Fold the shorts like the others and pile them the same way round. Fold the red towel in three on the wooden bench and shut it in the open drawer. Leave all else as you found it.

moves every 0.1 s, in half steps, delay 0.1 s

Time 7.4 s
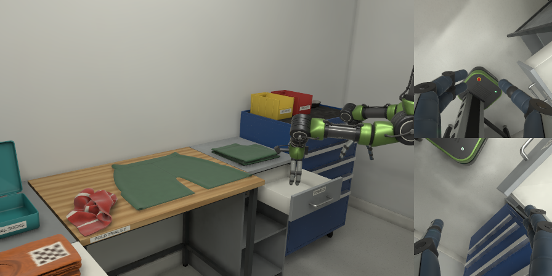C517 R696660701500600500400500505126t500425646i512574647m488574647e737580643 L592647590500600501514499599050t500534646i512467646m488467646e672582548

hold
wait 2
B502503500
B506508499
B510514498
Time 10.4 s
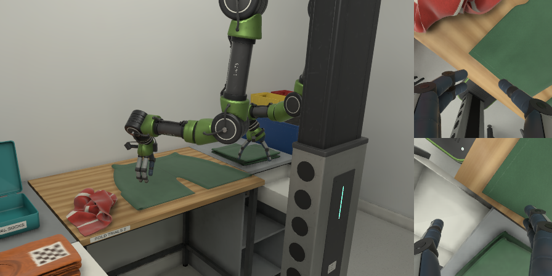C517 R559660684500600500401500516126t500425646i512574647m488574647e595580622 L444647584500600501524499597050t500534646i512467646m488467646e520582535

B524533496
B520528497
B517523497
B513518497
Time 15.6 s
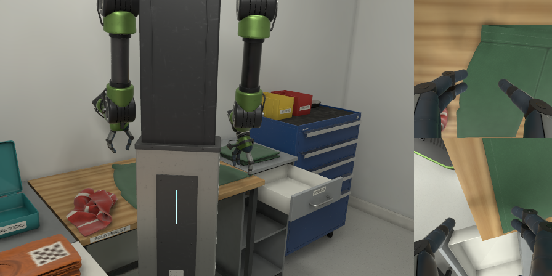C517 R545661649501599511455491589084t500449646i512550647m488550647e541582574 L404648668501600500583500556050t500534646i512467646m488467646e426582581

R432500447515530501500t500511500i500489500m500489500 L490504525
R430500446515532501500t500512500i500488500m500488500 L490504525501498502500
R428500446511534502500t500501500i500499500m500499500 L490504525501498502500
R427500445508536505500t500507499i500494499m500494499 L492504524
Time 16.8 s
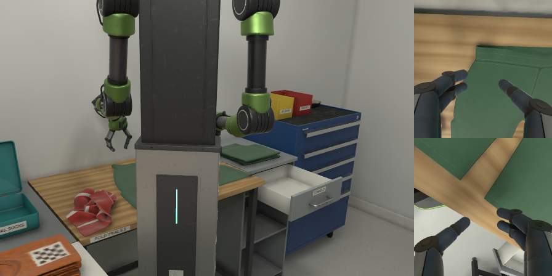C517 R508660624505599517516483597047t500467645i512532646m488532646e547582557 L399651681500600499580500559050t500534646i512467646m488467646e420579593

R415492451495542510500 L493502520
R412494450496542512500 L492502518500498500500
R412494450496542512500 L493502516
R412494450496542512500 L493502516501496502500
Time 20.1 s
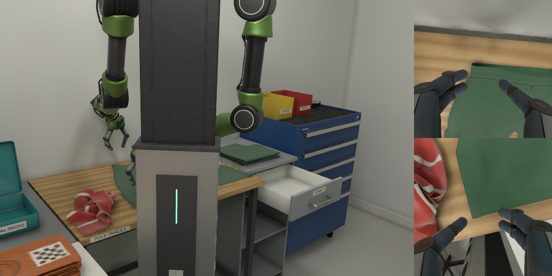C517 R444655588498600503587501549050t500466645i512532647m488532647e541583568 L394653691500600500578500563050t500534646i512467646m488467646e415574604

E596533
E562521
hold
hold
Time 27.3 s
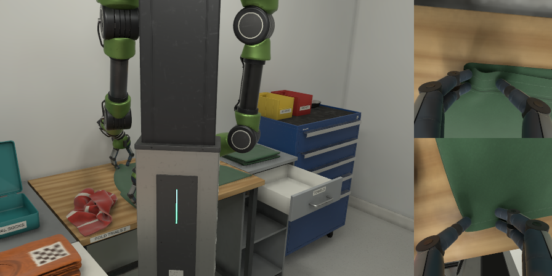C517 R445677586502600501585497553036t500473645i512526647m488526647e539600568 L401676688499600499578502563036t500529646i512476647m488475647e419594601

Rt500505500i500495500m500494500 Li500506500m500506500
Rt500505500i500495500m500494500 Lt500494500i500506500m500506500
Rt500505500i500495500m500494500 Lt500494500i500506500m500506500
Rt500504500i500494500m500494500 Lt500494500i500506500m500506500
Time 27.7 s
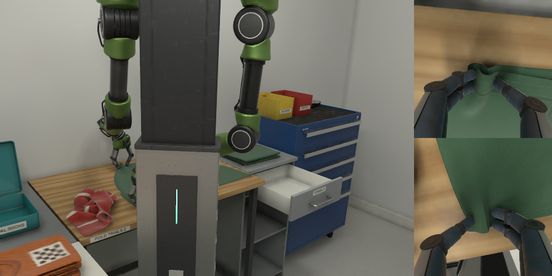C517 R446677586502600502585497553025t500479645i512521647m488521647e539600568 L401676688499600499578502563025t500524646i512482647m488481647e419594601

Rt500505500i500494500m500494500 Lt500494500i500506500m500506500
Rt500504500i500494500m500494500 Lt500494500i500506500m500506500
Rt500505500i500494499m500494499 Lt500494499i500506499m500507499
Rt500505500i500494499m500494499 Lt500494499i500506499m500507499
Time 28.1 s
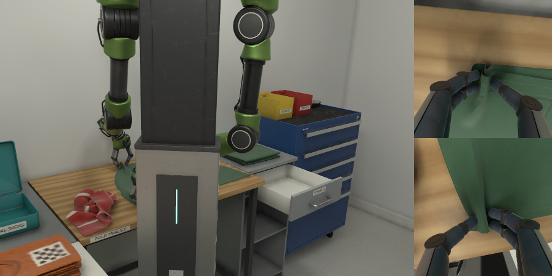C517 R446677586502600502585497553015t500484645i512516647m488516647e539600568 L401676688499600499578502563013t500518646i512488647m488487647e419594601

Rt500505500i500494500m500494500 Lt500494500i500506500m500506500
Rt500505500 L499502497i500505500m500506500
R503506497t500505500i500494500m500495500 Lt500498500i500505500m500506500
Rt500506500i500493500m500494500 Lt500500499i500506499m500507499
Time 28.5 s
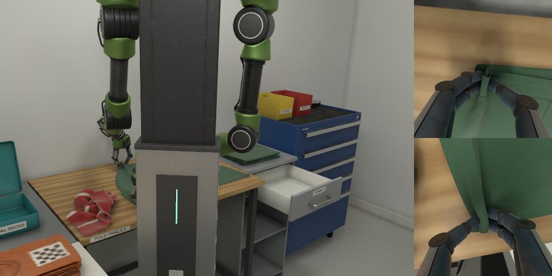C517 R445677586502600502585497553008t500488646i512512647m488512647e539600568 L401676688499600499578502563006t500515646i512493647m488491648e419594601

R503506497t500506499i500493499m500494499 L501504498i500506499m500508499
Rt500501499i500492499m500493499 Lt500498499i500503499m500505498
R503506497i500498499m500496499 Lt500489496i500506497m500508496
R503504497t500511496i500491496m500492497 Lt500480491i500512493m500514492
R503504497t500520491i500485493m500487494 Lt500475487i500517490m500518490
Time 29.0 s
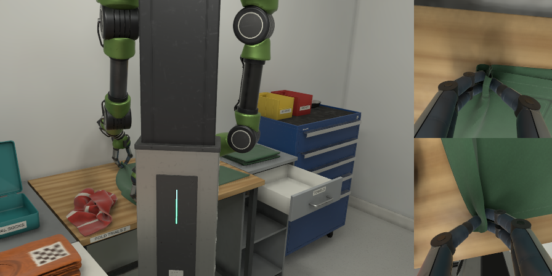C517 R445677586502600502585497553004t500488646i512509648m488509647e539600568 L401676688498600499578502563003t500516645i512496646m488495647e419594601

Rt500526486i500480490m500482490 Lt500476488
R503506497m500482491
Rt500523487 L501502498
L501504498
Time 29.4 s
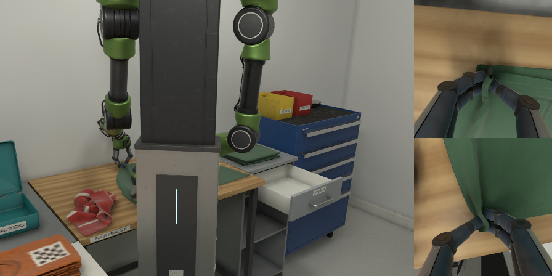C517 R445677586502600502585497553000t500492645i512508647m488508646e539600568 L401677688498600499578502563001t500514645i512497646m488496646e419594601

R503504497i500481491
hold
R503506497
hold
hold
hold
R503504497
hold
R503506497
hold
L501504498i500516492
hold
hold
R503504497
hold
R503506497
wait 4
R505494497 L501498498499500502500
R506484500497500501500 L501492498
R506474500497500503500 L502486501497500501500
R506468502 L502482501
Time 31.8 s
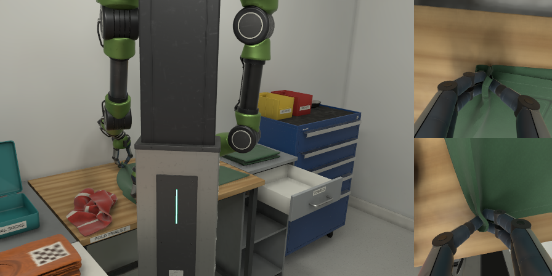C517 R446675586502600501585498553000t500492645i512507647m488507646e539601568 L401676688498600499578503563001t500514645i512497646m488496646e419594601

R506462502499500504500 L504478501499500502500
R508460502497498503500 L506476502499500502500
R509460503497498503500 L506476502499500504500
R511458506497500503500 L506478502
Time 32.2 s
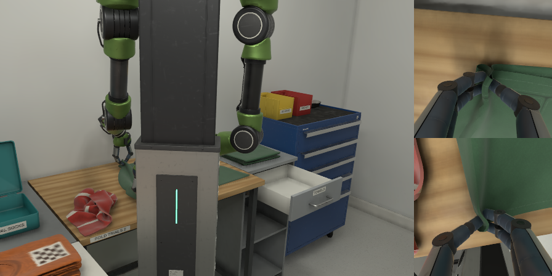C517 R446669587500600500585500553000t500492645i512507647m488507646e542601567 L401673688497600498578504563001t500514645i512497646m488496646e419595600

R510458508497500503500 L508478502
R512456508497500503500 L508478502497500501500
R514456509497498503500 L507476504
R516454509499498504500 L507476504497500501500
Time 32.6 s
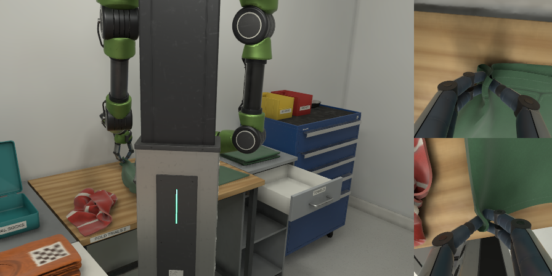C517 R448662589498600498585503553000t500492645i512507647m488507646e544600566 L402669689496600496578506563001t500514645i512497646m488496646e420595600

R518454510499498504500 L509478505499500504500
R519452513499498504500 L511478506
R521452513497498503500 L513478506499500504500
R524452516497498503500 L512478508
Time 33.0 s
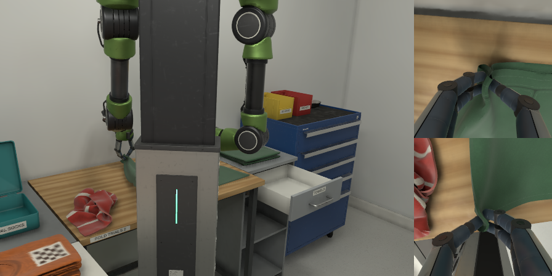C517 R451654591495600496584506554000t500492645i512507647m488507646e546600565 L404666690494600495577507563001t500514645i512497646m488496646e421595601

R526452517497498503500 L512478508497500501500
R525452519497498503500 L512478508497500501500
R527454519 L512480508497500503500
R527456519499498504500 L512480508
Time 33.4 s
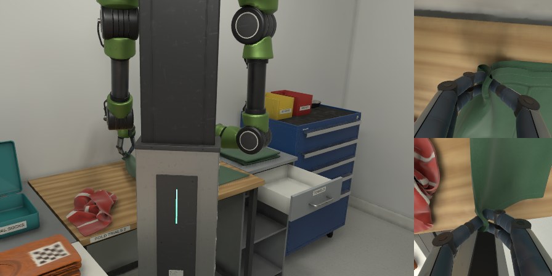C517 R454647594494600495583508555000t500492645i512507647m488507646e547600564 L405663691494600494577509563001t500514645i512497646m488496646e421594602

R529460520499498504500 L514482509
R531464521 L514482509499500502500
R530466523497498503500 L512482508499500504500
R532468523497496503500 L510484508
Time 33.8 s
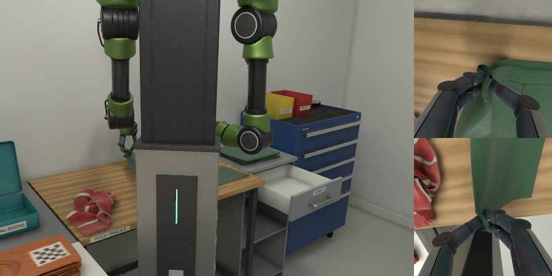C517 R459640598491599493582511556000t500492645i512507647m488507646e549600562 L407660693492599493577511563001t500514645i512496646m488496646e422594603

R532470523 L510486508497500503500
R532472523499496502500 L510486508497500503500
R532474523499496502500 L512486508497500503500
R532476525497496503500 L511488506i500517491
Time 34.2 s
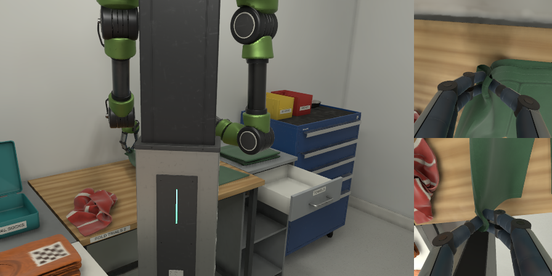C517 R464636602490599492581513557000t500492645i512507647m488507646e548600561 L409658695490599491577513562001t500514645i512496646m488496646e422593605

R534478526 L511488506499500504500
R534480526497498503500 L509488505499500504500
R532482523 L511490506
R532484523499498502500 L509490505497500503500
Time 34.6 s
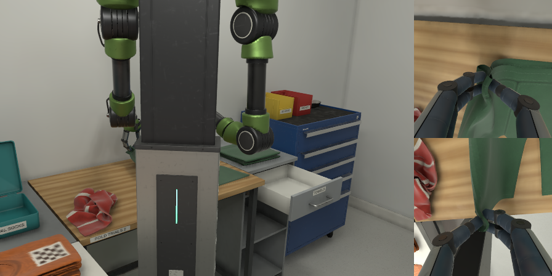C517 R469632606488599490580515558000t500492645i512507647m488507646e548600561 L410657696488599490577515562001t500514645i512496646m488496646e423593606

R530486523499498502500 L509492505
R530486523499498502500 L507492504
R529488522499498502500 L507492504499500502500
R527490519499498502500 L507492504499500502500
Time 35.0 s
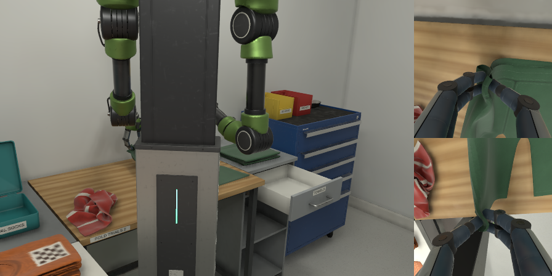C517 R474630611487599489579517559000t500492645i512507647m488507646e547600561 L411656697487599489577517562001t500514645i512496646m488496646e423592607

R521494513
R513496506500498500500
L503498499
hold
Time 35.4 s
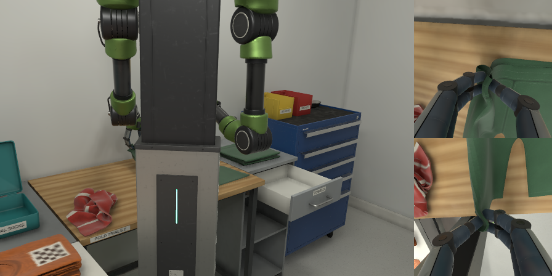C517 R477630612487598489579517559000t500492645i512507647m488507646e546600561 L412655697486598489576518562001t500514645i512496646m488496646e423592608

hold
hold
hold
hold
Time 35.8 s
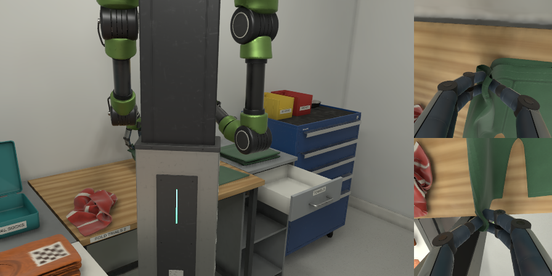C517 R477630613487599489578517560000t500492645i512507647m488507646e546600561 L412655697486598489576518562001t500514645i512496646m488496646e423592608

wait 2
R504492501502502501500 L502496501499500502500
R509484505 L506496502
R514476509504504501500 L509494505497500503500
R518470510506504502500 L511494506497500503500
R517468512506504500500 L511492506496500505500
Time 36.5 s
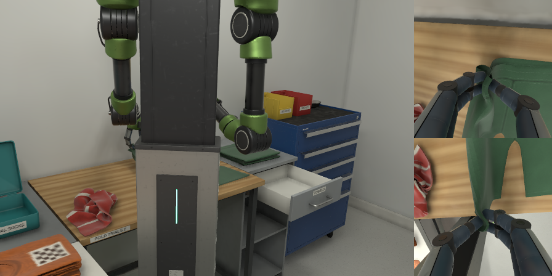C517 R478627614486599491579517558000t500492645i512507647m488507646e546600561 L413655698485598488576519562001t500514645i512496646m488496646e424591609

R519468513506504500500 L511494506
R517470512506504500500 L509494503499500504500
R516474509 L508494502499500504500
R511482506 L506494502
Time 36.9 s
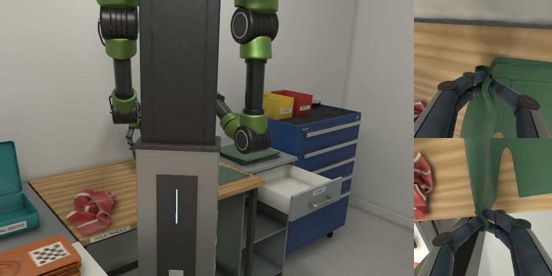C517 R481622616486599494581515557000t500492645i512507647m488507646e546600561 L414654699483598486576522562001t500514645i512496646m488496646e425591611

hold
R503494499
hold
hold
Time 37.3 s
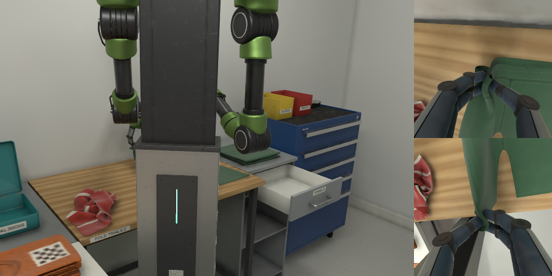C517 R481621617486599495581515557000t500492645i512507647m488507646e545600561 L415654700482597486576523562001t500514645i512496646m488496646e425591611

hold
hold
hold
hold
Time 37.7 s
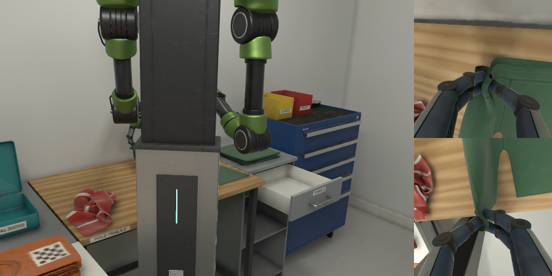C517 R481621617486599495581515557000t500492645i512507647m488507646e545600561 L415654700482597486576523562001t500514645i512496646m488496646e425591611

hold
hold
hold
hold
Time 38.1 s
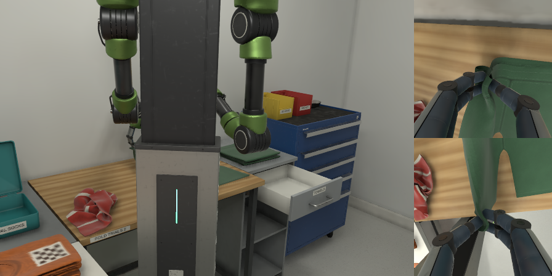C517 R481621617486599495581515557000t500492645i512507647m488507646e545600561 L415654700482597486576523562001t500514645i512496646m488496646e425591611

hold
B503497500
B510488500
B520476500
B529465500
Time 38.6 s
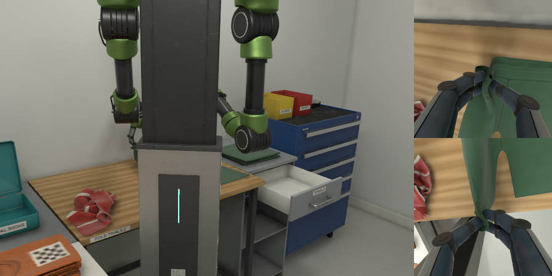C517 R485620620487599495581514557000t500492645i512507647m488507646e550600565 L418654702483598486576522562001t500514645i512496646m488496646e430591615

B534460500
B534460500
B530465500
B521475500
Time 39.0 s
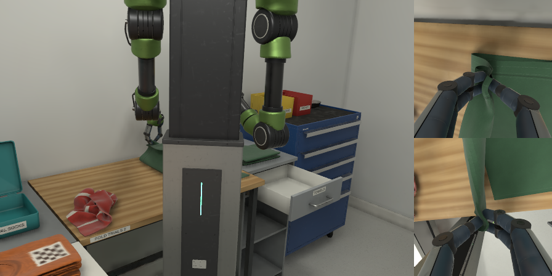C517 R505621636485599494581515557000t500492645i512507647m488507646e567600579 L438654718482597485575523561001t500514645i512496646m488496646e446591629

B510488500
hold
hold
hold
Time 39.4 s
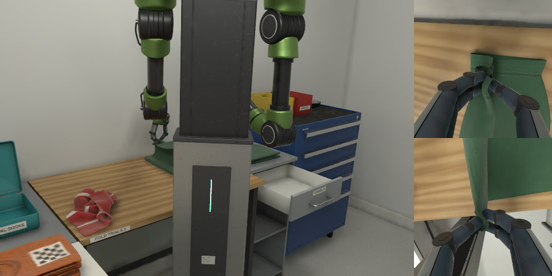C517 R506620637486599495581515557000t500492645i512507647m488507646e571600581 L440654719482597486575523562001t500514645i512496646m488496646e450591631

R505500504500502500500
hold
hold
hold
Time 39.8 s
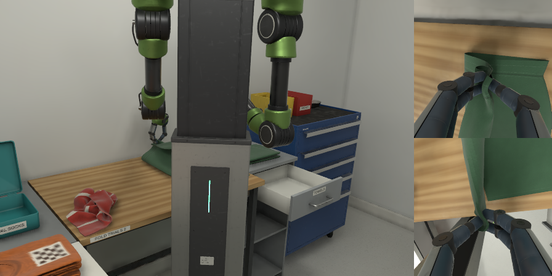C517 R506621637486599495581515556000t500492645i512507647m488507646e570600581 L440654720482597486576523561001t500514645i512496646m488496646e449591631

hold
hold
hold
hold
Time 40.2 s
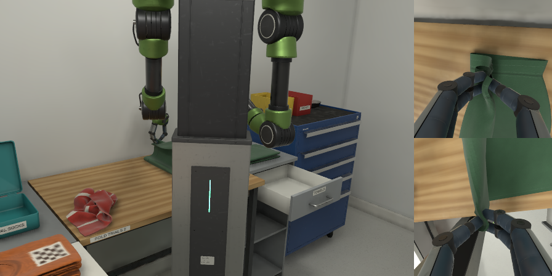C517 R506620637486599495581514557000t500492645i512507647m488507646e570600581 L439654719482597486576522562001t500514645i512496646m488496646e449591631

hold
hold
hold
hold
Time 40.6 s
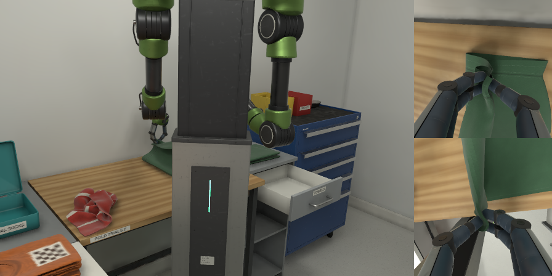C517 R506621637486599495581514556000t500492645i512507647m488507646e570600581 L439654720482597486576523562001t500514645i512496646m488496646e449591631

hold
hold
hold
hold
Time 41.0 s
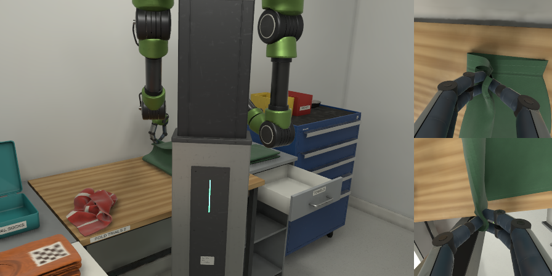C517 R506621637486599495581514556000t500492645i512507647m488507646e570600581 L439654719482597486576523562001t500514645i512496646m488496646e449591631

hold
hold
hold
hold
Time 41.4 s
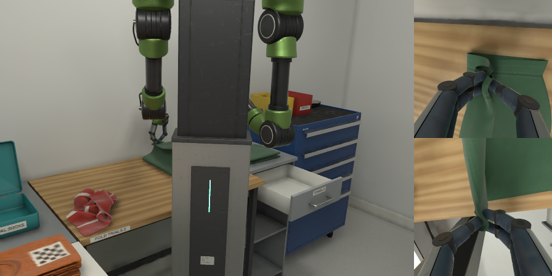C517 R506621637486599495581514556000t500492645i512507647m488507646e570600581 L439654720482597486576523562001t500514645i512496646m488496646e449591631

hold
hold
hold
hold
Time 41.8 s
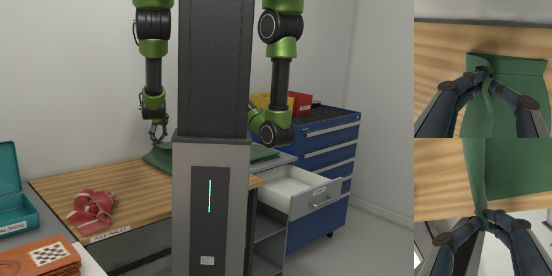C517 R506621637486599495581514556000t500492645i512507647m488507646e570600581 L439654720482597486576523562001t500514645i512496646m488496646e449591631

hold
hold
hold
hold
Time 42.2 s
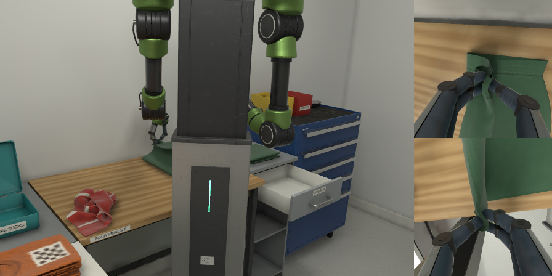C517 R506621637486599495581514556000t500492645i512507647m488507646e570600581 L439654720482597486576523562001t500514645i512496646m488496646e449591631

hold
R508504502 L503500499
R514510509 L504502499499500502500
R519518513502500501500 L506504502
R520520515 L506506502499500504500
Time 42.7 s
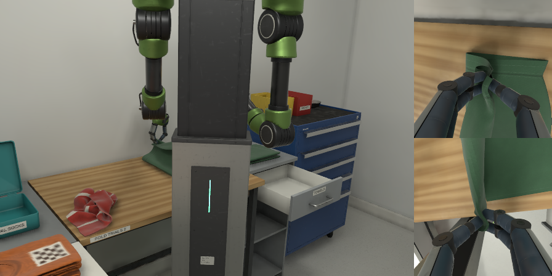C517 R508622638486599495581514557000t500492645i512507647m488507646e570600581 L440654720482597486575523561001t500514645i512496646m488496646e450591631

R524522516 L505506504
R524522516502500501500 L506508502501502504500
R525524519 L508508502501502504500
R525526519501500503500 L508508502
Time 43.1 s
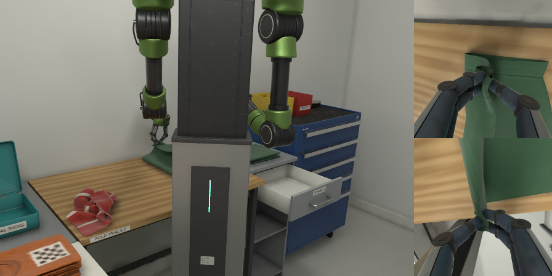C517 R511626641485599496581514557000t500492645i512507647m488507646e570600580 L441656720480597485575525561001t500514645i512496646m488496646e450590632

R525528519 L508508502499500504500
R527530519504500501500 L507510504499500504500
R527530521504500501500 L507510504499500504500
R527532521 L507510504499500504500
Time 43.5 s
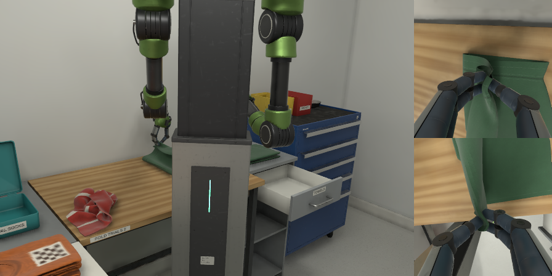C517 R515631645484599497581515557000t500492645i512507647m488507646e570600579 L442658721478596485575527561001t500514644i512496646m488496646e451589634

R527532521 L508510502499500504500
R527534521502500501500 L507510504501502504500
R529536522501500503500 L507510504501502504500
R529538522 L507512504501502504500
